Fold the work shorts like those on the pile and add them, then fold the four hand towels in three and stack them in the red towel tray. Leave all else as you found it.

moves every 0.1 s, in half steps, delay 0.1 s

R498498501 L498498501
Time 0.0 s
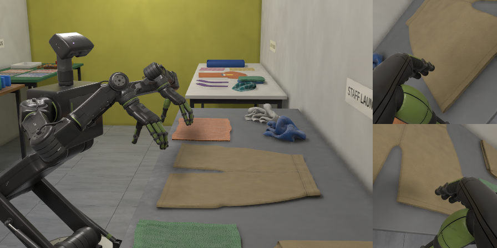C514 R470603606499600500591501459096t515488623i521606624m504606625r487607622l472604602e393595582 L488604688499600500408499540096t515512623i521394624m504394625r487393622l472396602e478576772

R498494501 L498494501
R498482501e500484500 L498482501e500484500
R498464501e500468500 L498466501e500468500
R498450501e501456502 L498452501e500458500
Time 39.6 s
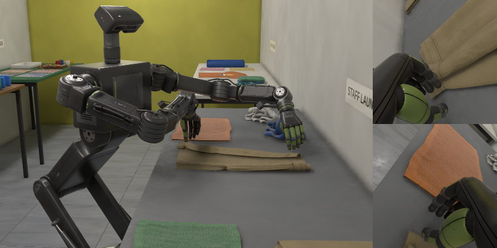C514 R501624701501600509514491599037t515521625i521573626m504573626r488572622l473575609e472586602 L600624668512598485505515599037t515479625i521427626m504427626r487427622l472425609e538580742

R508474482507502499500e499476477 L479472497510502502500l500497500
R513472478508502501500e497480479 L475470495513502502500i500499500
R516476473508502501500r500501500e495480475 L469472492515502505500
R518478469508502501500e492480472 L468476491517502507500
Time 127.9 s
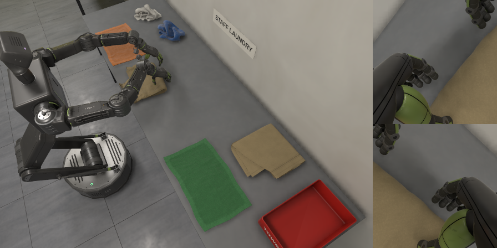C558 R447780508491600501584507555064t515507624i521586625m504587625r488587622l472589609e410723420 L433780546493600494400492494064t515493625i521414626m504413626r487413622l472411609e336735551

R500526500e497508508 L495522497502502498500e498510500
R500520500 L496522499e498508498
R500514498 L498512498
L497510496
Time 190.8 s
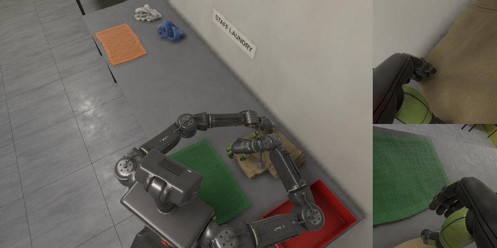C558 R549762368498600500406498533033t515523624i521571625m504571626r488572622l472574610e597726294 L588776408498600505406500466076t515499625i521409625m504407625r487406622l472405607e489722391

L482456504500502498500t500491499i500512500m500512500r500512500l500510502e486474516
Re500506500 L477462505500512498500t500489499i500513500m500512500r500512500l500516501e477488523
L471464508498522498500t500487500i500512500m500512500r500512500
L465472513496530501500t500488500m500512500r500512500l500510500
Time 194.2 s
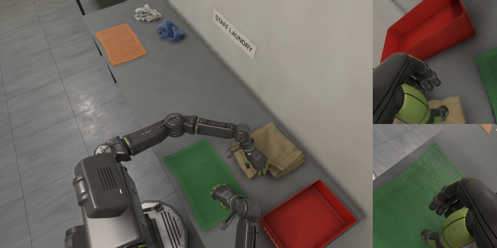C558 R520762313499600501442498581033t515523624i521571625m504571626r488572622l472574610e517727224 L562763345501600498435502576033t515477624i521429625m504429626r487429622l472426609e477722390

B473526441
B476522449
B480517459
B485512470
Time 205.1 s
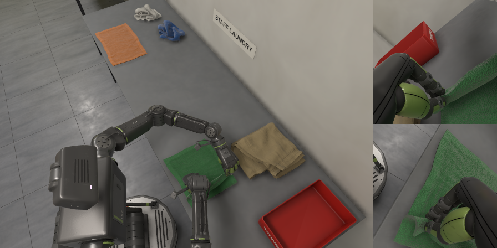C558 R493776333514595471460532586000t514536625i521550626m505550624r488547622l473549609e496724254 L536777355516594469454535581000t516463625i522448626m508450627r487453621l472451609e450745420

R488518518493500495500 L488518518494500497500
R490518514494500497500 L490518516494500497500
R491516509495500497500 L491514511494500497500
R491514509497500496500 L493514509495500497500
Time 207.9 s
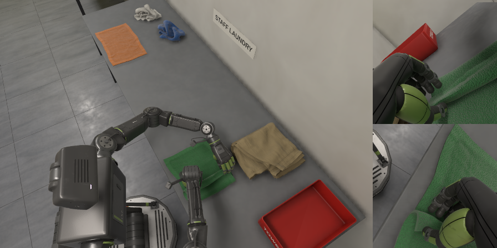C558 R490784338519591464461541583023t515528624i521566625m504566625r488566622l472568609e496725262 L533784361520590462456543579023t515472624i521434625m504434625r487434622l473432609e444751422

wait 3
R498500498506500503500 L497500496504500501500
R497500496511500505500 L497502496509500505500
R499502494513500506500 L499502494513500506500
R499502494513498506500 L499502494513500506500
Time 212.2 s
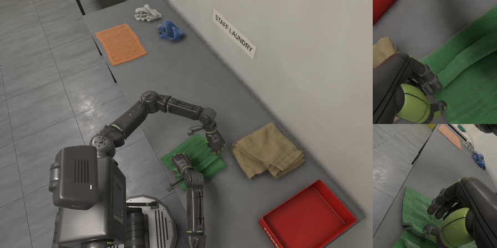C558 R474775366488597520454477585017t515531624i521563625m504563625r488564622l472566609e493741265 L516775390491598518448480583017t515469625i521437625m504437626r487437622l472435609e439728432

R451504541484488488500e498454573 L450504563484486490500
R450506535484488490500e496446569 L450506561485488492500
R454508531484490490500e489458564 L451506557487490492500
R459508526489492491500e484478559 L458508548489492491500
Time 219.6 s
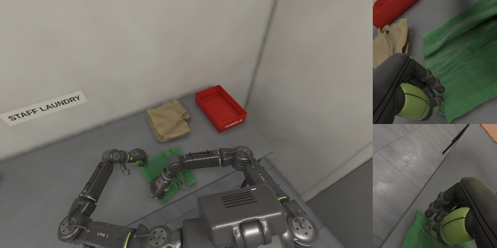C550 R461730325500600500417500445017t514531624i523563627m503563626r487561622l472562610e554684348 L432730367503600501421503439015t514469624i523438627m502440626r487439622l472436610e395680281

R504500499i499510499m501509500l501510499 L504500499i499490499m501488499r500489500
R504502499i499504499r500503499l500507499 L504500499t500503500l500496499
R504504499500502502500t501499500 L504502499
R502502502i499500500l500502500 L504502499
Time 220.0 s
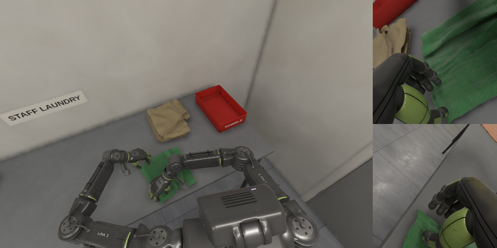C550 R461731325500600500416500445036t514521624i522573626m504572626r487572622l472574609e555684348 L432731367502600501420502440036t514479624i522428626m503428625r487428622l472427609e395681281

R502502502i499499500 L504502499
R504502499 L504502499t501499501i499501500m501501500
R504504499 L504502499500502502500
R504504499498502502500 L504502501
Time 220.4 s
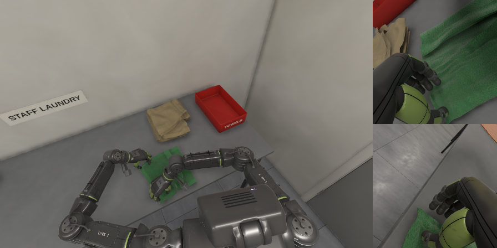C550 R462732326500600500416500445035t515521624i521572626m504572626r487572622l472574609e555685348 L433732367502600501420502440035t514479624i522428626m504428625r487428622l472426609e396681281

R502502500 L504502501
R502500500 L504502499
R502500500
L502500498
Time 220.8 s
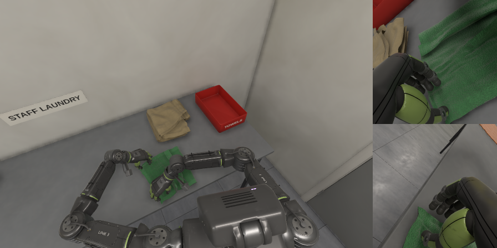C550 R462733326499600499416498446035t515521624i521572626m504572626r487572622l472574609e556686348 L433733368501600501420502440034t515478625i521429626m504429625r487428622l472426609e396681282

R504500499 L502500500
hold
R502500498
hold
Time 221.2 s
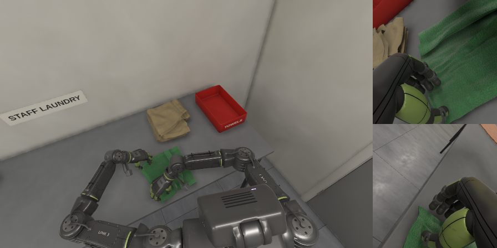C550 R462733326499600499416498446035t515521624i521572626m504572626r487572622l472574609e556686348 L433733368501600501420502440034t515478625i521429626m504429625r487428622l472426609e396682282

hold
hold
R502502500 L502502498
R502510502 L502508498
R505516503 L502516498
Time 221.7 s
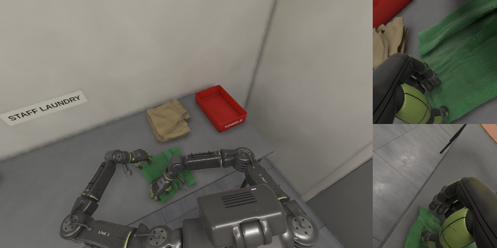C550 R462735326499600499416498446035t515521624i521572626m504572626r487572622l472574609e556687348 L433735368501600501420502440034t515478625i521429626m504429625r487428622l472426609e396682282

R505520503e500508498 L504520497
R503518504e498504498 L504516499
R503512504 L502510500
hold
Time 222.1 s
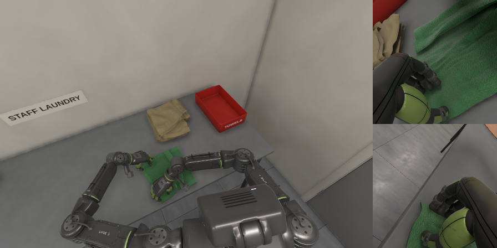C550 R462738327499600499416499446035t515521624i521572626m504572626r487572622l472574609e557688348 L433738368502600501420502440034t515478625i521429626m504429625r487428622l472426609e396683282

hold
R502498498
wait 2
R502500498 L502500498
R502504498 L502504500
R502504498 L502504500
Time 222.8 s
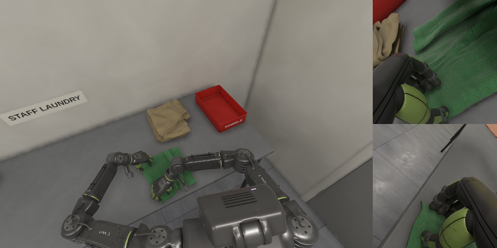C550 R462739328499600499416499446035t515521624i521572626m504572626r487572622l472574609e557689348 L433739368501600501420502440034t515478625i521429626m504429625r487428622l472426609e396683282

R502504500 L504504499
R502504500t500501501 L504504497
R502506498 L502504498
R502506498 L502504498i500500499
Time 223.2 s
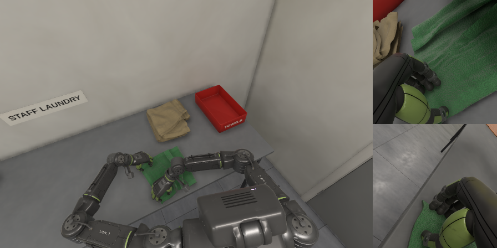C550 R462740328499600499416498446035t515521624i521572626m504572626r487572622l472574609e556689348 L433740368501600501420502440034t515478625i521429626m504429625r487428622l472426609e396683282

hold
Rt501501500 L502504500t501500499
Rt501502499m501500499 Li500499500
Lm499499500
Ri500500499 L502504498
Lm499500500r500505500l500505500
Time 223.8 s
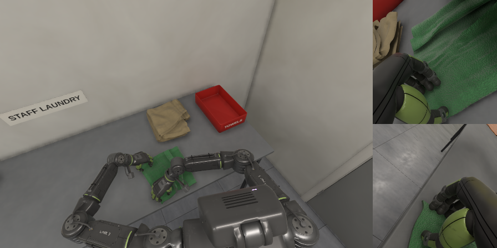C550 R462740327499600500416499446035t515522624i521571625m505572625r487572622l472574609e556689348 L433740368501600501420502440035t515478624i521429625m504429625r487428622l472426609e396683283

Rt501504500i500496500m500497501r500496500l500496500 Lt501494500i500502500m500502500
R504504499t500504500i500497500r500495500l500495500 L504504499t501485497i500508499m501505499
R506504501502500498500i500497500m499496500r500495500l500495500 L504504501t502474493i499513497m501508498
R507506503t500504500i500496500m499495500r500495500l500495500 L506504501t503472490i499516496m501509497r500503500l500503500
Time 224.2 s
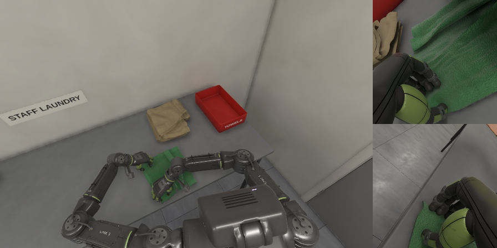C550 R462740328499600500416500446029t515525624i521569625m504569625r487567622l472570609e556689348 L434741368501600501420502440016t516465621i521435624m504433624r487433622l472431609e396684283

R507504503t500503500m500495500r500495500l500495500 L506502501t502479492i499513496m500508498r500504500l500504500
R507504503t500503500i500496500m500495500r500495500l500495500 L506502501i500510497m500507499r500505500l500505500
R507504503t500503500i500496500m500495500r500495500l500495500 L506502501t501488495i500511497r500504500l501505500
R509504502t500503500i500496500m500495500r500495500l500495500 L506502501t501487495i500512497m500506499r500504500
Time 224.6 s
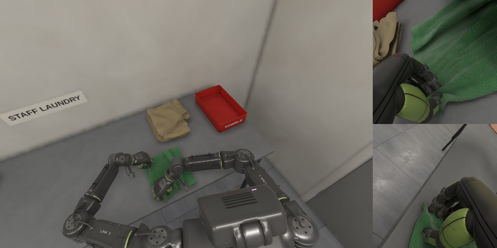C550 R463740328500600500416500446021t515528624i521564625m504564625r487561622l472564609e557689348 L434741369502600502420502440001t517455619i520440623m504440623r487438622l472436609e396684283

R509504502t500503500i500496500m500495500r500495500l500495500 L507504503t501486494i500513496r500504500l500504500
R509506502t500503501i500496501m500495500r500495500l500495500 L507504503t501485494i500513496m500506499l500503500
R507506505t500503501i500496501m500494500r500495500l500495500 L506504501t501484493i500514495m500506498r500503500l500503500
R507504505t500504500i500495500m500494500r500495500l500495500 L506504501m500506498l500502500
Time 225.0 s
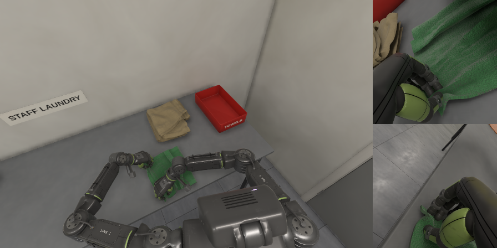C550 R464740329499600500416500446012t515532625i521559626m504559626r487555622l472558609e558689348 L435741369502600502420502440000t517455620i521440624m504442624r487442622l472440609e397684284

R509506504t500506500i500493499m500494499r500495500l500494500 L506504501t501483492i499515495m500507498r500503500l500502500
Rt500506500i500493500m500493499r500495500l500494500 L506504501
Rt500505500i500494500m500493499r500495500l501494500 Lt501482492l500502500
Rt500507500i500493499m500493499 L504506499t501481491i499516494m501506497r500501500
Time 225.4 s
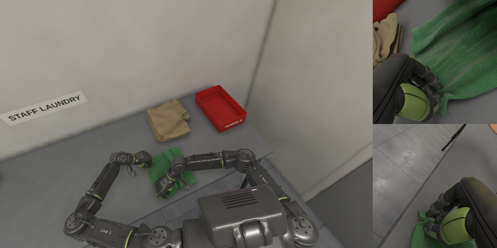C550 R464740329499600500416499446004t515535625i521554626m503555626r487550622l472551609e559689348 L436741370502600502420502440000t517456620i521441625m504443624r487445622l472442609e397684285

R504506501t500507498m501496498 Lm501507497r500501500l500502500
Rt501521493i499488495m501493496 Lt501481491i499517494
R504506501t503532486i498481492m501489495
Rt504537482i497478490m501488494 L504504497r500501500
Lt501479490i498517493m500508497l500501500
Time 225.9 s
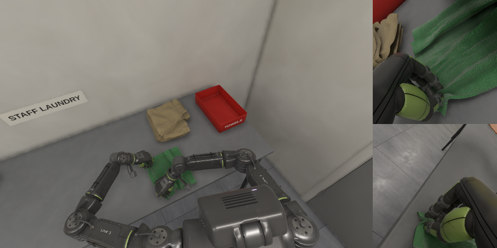C550 R465740329500600500416500446000t515537625i521552626m503552626r487547622l473548609e559689348 L436741370502600502420502440000t518456621i522441625m504444624r487446622l472444609e397684285

Lr500501500
Li499518493
L500506500498500502500r500501500l500501500
R504504499500500498500
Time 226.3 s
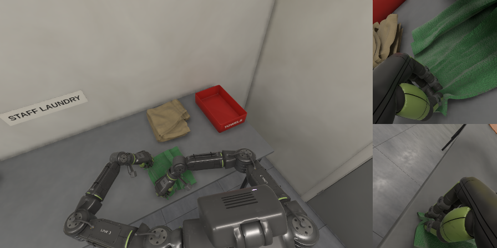C550 R465740329499600500416500446000t516538625i522551626m504552626r487547622l473548609e559689348 L436741370501600502420502440000t517455621i521440625m504444624r487447622l472445609e397684285

L502506498
Li498519493r500501500
R504500499e498496498 L502500498e500496500
R504488499e498484498 L502488498m501508497e500484500
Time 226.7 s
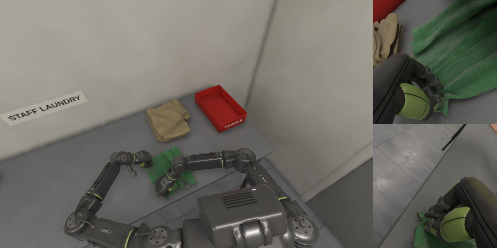C550 R465740329500600500416500446000t516538625i522551626m504552626r487547622l473548609e558688348 L436740370501600501420502440000t517456621i521440626m504445624r487448622l472446609e397684285

R504472497e498470498 L502474498t502478489l500501500e500470500
R504456497e498460498 L502456498i499520492r500501500e500460500
R504444497e498452500 L504442497t502477489e500452500
R502444498e496452501 L504442497i500520492m500508496l500501500e500452500
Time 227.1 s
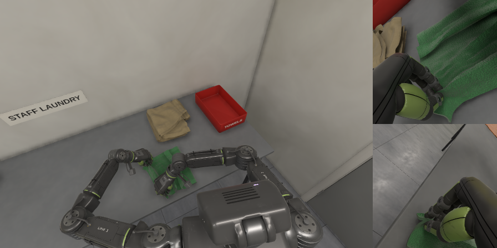C550 R465733329500600500416500446000t516538625i522551626m504551626r487547622l473548609e559683348 L436734370501600501420501440000t517456621i519440626m504446625r487449622l472447609e397679285

R502452498e496458499 L502450500e500460502
R502458498e496460499 L500458500e500462502
R502460498e498462498 L502462498t501477488r500501500e500462502
R502462498e498462498 L502460498t501477488m501508496e500462500
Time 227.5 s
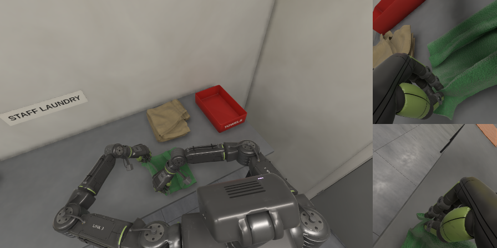C550 R465723329500600500416500446000t516538625i522551626m504551626r487547622l473548609e559673349 L436724370501600501420501440000t518455622i522440626m504446625r487449622l472448609e397669285

R502460498e498462498 L502458498e500460500
R504458499e498462498 L502458498e500462502
R504456497e498460498 L504456497e500462502
R502456498e498458498 L504456499e500460502
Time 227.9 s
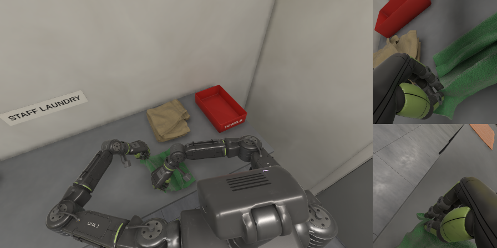C550 R465713329500600500416500446000t516538625i522551626m504551626r487547622l473548609e559662349 L436714370501600501420501440000t518455622i522440626m504446625r487450622l472448609e397658285

R502460498e496460499 L502460500e500458502
R502470500e497468496 L502470498e500464502
R502484498e497480496 L502482498e500478502
hold
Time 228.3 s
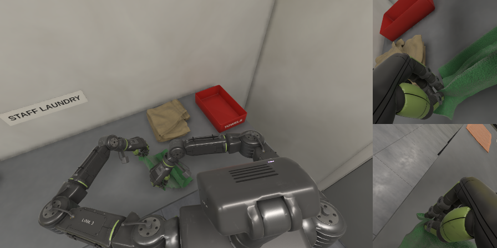C550 R465707329500600500416500446000t516538625i522551626m504551626r487547622l473548609e558655348 L436707370501600501420501440000t518455622i522440626m504446625r487450622l472448609e397650285

R504498497
hold
hold
hold
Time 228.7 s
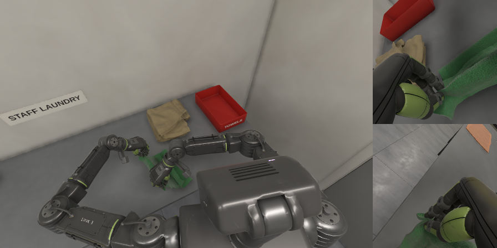C550 R465707329500600500416500446000t516538625i522551626m504551626r487547622l473548609e559655348 L436708370501600501420501440000t518455622i522440626m504446625r487450622l472448609e397650285

L504494497
R504488497 L504486497
R504478497 L504476499
R506472499 L504470499
R506470499 L504470499
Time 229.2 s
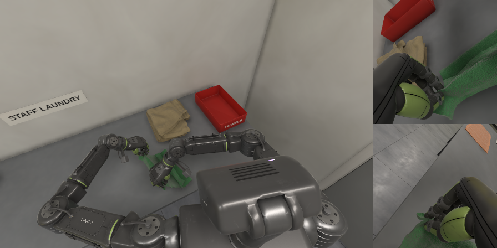C550 R465704329500600500416500446000t516538625i522551626m504551626r487547622l473548609e559653349 L436705370501600501420501440000t518455622i522440626m504446625r487450622l472448609e397649285

R506468499 L506466499
R506464499502498502500 L506462499
R508462498 L506460499500498502500
R508456500 L506456501502498502500
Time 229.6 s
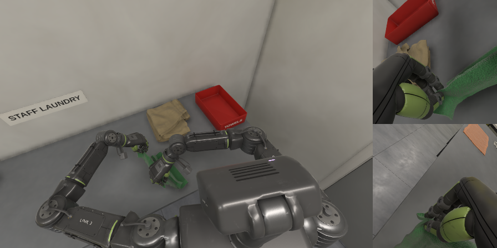C550 R466698330500600501416500445000t516538625i522551626m504551626r487547622l473548609e560651350 L437699370501600501420501440000t518455622i522440626m504446625r487450622l472448609e396648285

R510452500e501472504 L508450500
R510448500500498500500e505456505 L509444502
R512444500500498502500e503444505 L511442502500498502500
R515438501502498502500e507452505 L511436502
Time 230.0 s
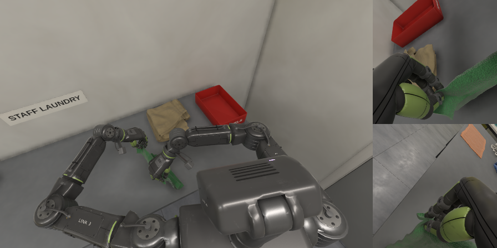C550 R467687330499600501417500445000t516538625i522551626m504551626r487547622l473548609e562640351 L438687371500600502421501439000t518455622i522440626m504446625r487450622l472448609e397646286

R517432503e506446501 L513430504502498502500
R517428503500498502500e512438500 L515426505
R517426505500496502500e511434496 L515424505500498502500
R520416508502496502500e513422491 L516414507502496502500
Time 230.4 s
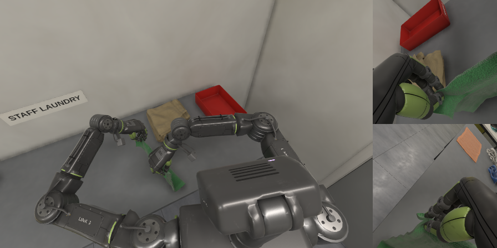C550 R470672331498600502418500443000t516538625i522551626m504551626r487547622l473548609e565627351 L440672372499600503421501438000t518455622i522440626m504446625r487450622l472448609e398642290

R523412512e514424487 L516410511
R523404514502498502500e513434485 L517402515502498502500
R524402518502496502500e511450485 L520400518503496504500
R525400524502496502500e510462488 L521400522503496504500
